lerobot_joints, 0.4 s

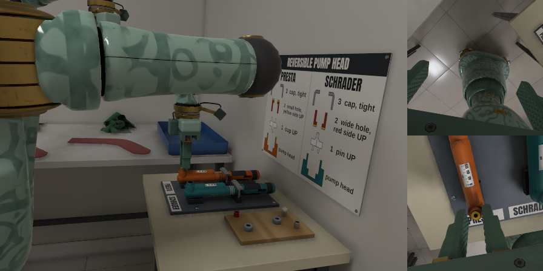R joints 103 23 -99 93 -118 97 -107, 516 -84 76, 0 0 -100, -56 -83 0, 19. L joints 137 40 -98 105 163 -122 107, 439 174 320, 0 0 -100, 0 -100 0, 110. Torso joints 263. Base. Camera -16 -592 330, 74 63 -24, 65 -75 6
{"right_j1.pos": 102.9, "right_j2.pos": 23.5, "right_j3.pos": -99.5, "right_j4.pos": 92.5, "right_j5.pos": -118.1, "right_j6.pos": 97.3, "right_j7.pos": -106.6, "right_grip.pos": 17, "left_j1.pos": 137.4, "left_j2.pos": 40.0, "left_j3.pos": -97.8, "left_j4.pos": 104.7, "left_j5.pos": 162.9, "left_j6.pos": -121.7, "left_j7.pos": 107.1, "left_grip.pos": 100, "t1.pos": 263.2, "forward.pos": 0.0, "left.pos": 0.0, "turn_left.pos": 0.0}

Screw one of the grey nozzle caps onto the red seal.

{"right_j1.pos": 104.9, "right_j2.pos": 28.8, "right_j3.pos": -99.7, "right_j4.pos": 97.3, "right_j5.pos": -117.4, "right_j6.pos": 98.2, "right_j7.pos": -107.8, "right_grip.pos": 25, "left_j1.pos": 137.4, "left_j2.pos": 39.9, "left_j3.pos": -97.8, "left_j4.pos": 104.7, "left_j5.pos": 163.0, "left_j6.pos": -121.7, "left_j7.pos": 107.1, "left_grip.pos": 100, "t1.pos": 263.2, "forward.pos": -0.1, "left.pos": -0.1, "turn_left.pos": 0.0}
